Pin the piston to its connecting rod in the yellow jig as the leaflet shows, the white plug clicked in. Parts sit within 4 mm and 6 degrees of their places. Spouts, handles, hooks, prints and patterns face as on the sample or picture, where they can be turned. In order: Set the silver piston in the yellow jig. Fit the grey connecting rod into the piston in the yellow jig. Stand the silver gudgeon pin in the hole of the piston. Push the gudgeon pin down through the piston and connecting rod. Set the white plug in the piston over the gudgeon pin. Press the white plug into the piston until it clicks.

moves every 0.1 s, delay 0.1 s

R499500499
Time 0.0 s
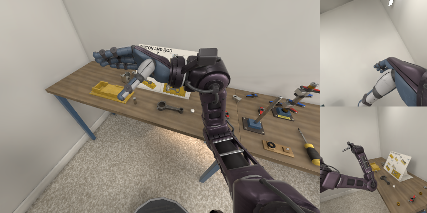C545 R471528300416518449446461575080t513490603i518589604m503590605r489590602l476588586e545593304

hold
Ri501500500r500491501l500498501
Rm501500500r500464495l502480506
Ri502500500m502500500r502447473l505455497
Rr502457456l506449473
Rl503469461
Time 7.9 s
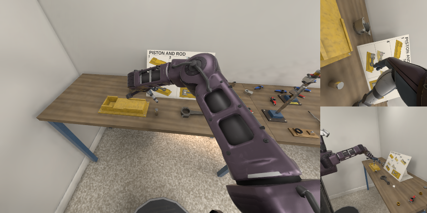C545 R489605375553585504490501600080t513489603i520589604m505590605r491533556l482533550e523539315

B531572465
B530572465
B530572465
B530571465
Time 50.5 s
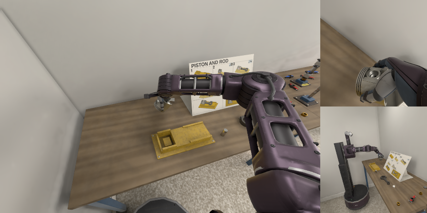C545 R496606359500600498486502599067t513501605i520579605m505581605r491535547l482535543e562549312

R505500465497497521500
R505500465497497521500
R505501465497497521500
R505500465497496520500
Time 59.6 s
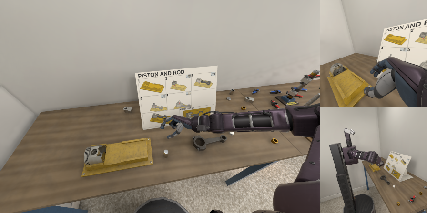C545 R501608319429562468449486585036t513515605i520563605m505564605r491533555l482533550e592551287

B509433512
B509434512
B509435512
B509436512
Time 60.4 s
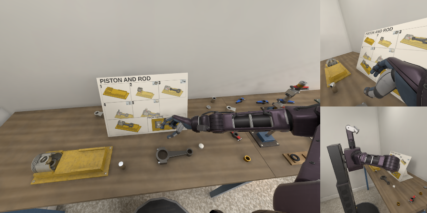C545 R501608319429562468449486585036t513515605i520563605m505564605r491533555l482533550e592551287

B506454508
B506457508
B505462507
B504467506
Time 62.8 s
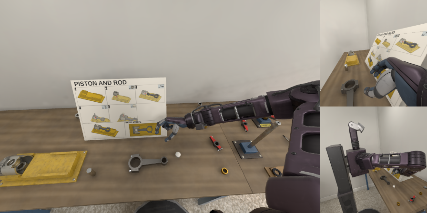C545 R496610315444567451422477558036t513515605i520563605m505564605r491533555l482533550e585546298

R489500493507480501500e483501513
R489500493506480501500e484502512
R489499492506480500500e483502512
R489500492506480500500e482503512
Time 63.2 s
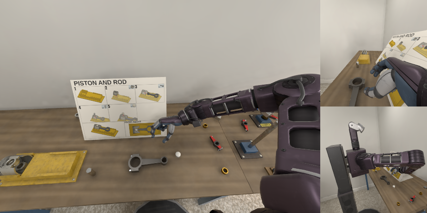C545 R493610312458571443410472532036t513515605i520563605m505564605r491533555l482533550e578546304

R489499492507480500500e481504512
R489499492506480500500e483504510
R489499492507480500500
R490500491506480501500
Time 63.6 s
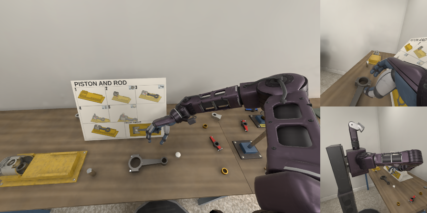C545 R490610309473576440405470505036t513515605i520563605m505564605r491533555l482533550e571547308

R489498491506480501500
R489499491506480501500
R489499491507480500500
R489499491507480500500
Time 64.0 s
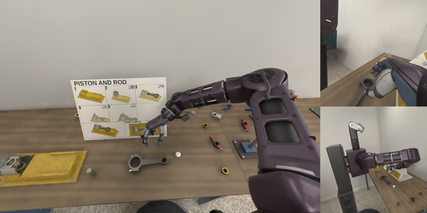C545 R487610306488580442407470478036t513515605i520563605m505564605r491533555l482533550e562547312

R489499491507480500500
R489499491506479500500
R489499491506479501500
R489499490506480501500
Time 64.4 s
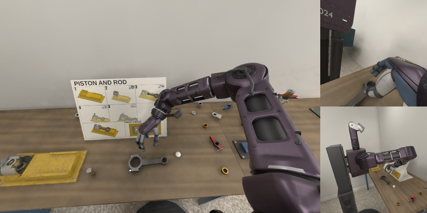C545 R483610303503585447417473451036t513515605i520563605m505564605r491533555l482533550e551545316

R490500490507480501500
R490500491507480500500
R491502492507480500500
R491504492506480500500
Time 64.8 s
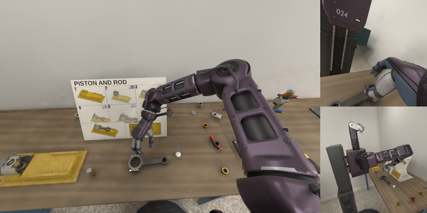C545 R480610300515589457433477429036t513515605i520563605m505564605r491533555l482533550e541543317

R493507492506480500500
R493508493506480500500
R494509493507480501500
R494509493507480501500
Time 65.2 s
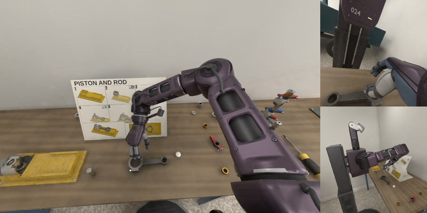C545 R478613298524592470454483413036t513515605i520563605m505564605r491533555l482533550e531543317

R495509493507480501500
R495510494507479500500
R495511494507479500500
R496512495506480500500
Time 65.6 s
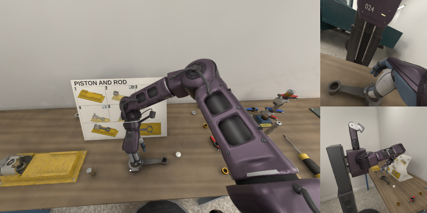C545 R477616297529594486480491402036t513515605i520563605m505564605r491533555l482533550e521543316

R498513496506482500500e484507497
R499512497505485500500e490514499
R499510497504489500500e496514500
R500507498502493500500e498510500
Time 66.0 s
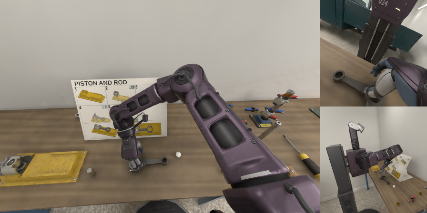C545 R476621296531595499502498400036t513515605i520563605m505564605r491533555l482533550e515546315

R500503499501496500500e499506500
Re503507501
hold
hold
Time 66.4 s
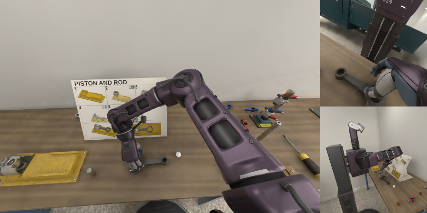C545 R476623296531595502507500400036t513515605i520563605m505564605r491533555l482533550e514550315

hold
hold
R500503499
R501507500501500500500
R502514500e504514500
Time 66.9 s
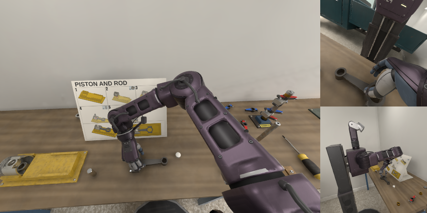C545 R476624296531595502507500400036t513515605i520563605m505564605r491533555l482533550e515551315

R503520500e503518500
R503525499e503521499
R503525499e502522499
R502517499
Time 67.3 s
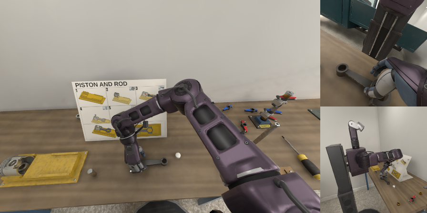C545 R477631296531595502507500400036t513515605i520563605m505564605r491533555l482533550e515557315

R502511499
hold
hold
hold
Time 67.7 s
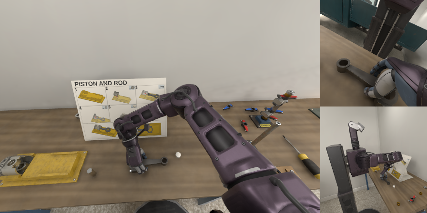C545 R478636296531595502507500400036t513515605i520563605m505564605r491533555l482533550e516561315

Rt500506500i500495500m500495500
hold
Ri500495500m500495500
Ri500495500m500495500
R499500499t500499500i500495500m500495500
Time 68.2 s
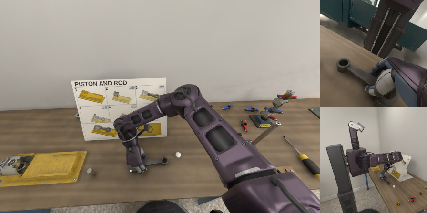C545 R478636296531595502507500400027t513519605i520559605m505559605r491533555l482533550e516561315

Ri500495500m500495500
Rm500499500
Rt501516496i499493498m499493497r500500499
Rt503530489i498488495m499488494r500500498l501500498
Rt504539482i497483492m499483491r500500497
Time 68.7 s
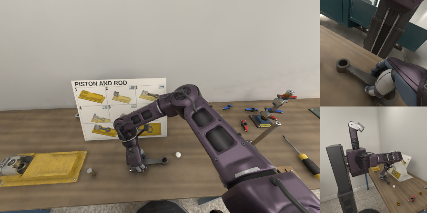C545 R478636296531595502507500400022t513519605i520554606m505555605r491533555l482533550e516561315

Rt504537483
Ri498482492m499482491r500500498l501500498
Ri499482493r500500498
Rr500500498l500500498
